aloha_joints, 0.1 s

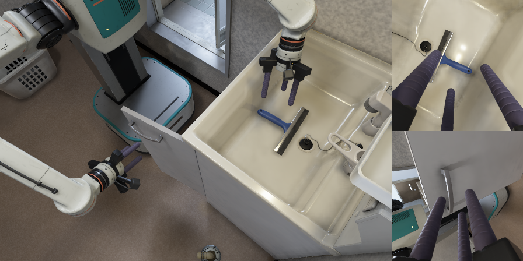R joints 141 55 3 99 23 -83 124, 485 -317 732, -20 80 -56, 76 -23 -61, 42. L joints 134 -16 -11 78 66 -62 125, 747 101 799, 19 -33 -92, -76 -65 8, 81. Torso joints 517. Camera 907 -392 1507, -36 29 -89, 75 65 -9
[2.342, -0.282, -0.198, 1.365, 1.156, -1.089, 2.177, 0.70, 2.456, 0.967, 0.051, 1.725, 0.394, -1.441, 2.160, 0.36, 0.517]

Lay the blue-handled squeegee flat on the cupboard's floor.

[2.260, -0.313, -0.203, 1.244, 1.003, -1.160, 2.329, 0.70, 2.454, 0.965, 0.052, 1.724, 0.395, -1.443, 2.161, 0.36, 0.517]
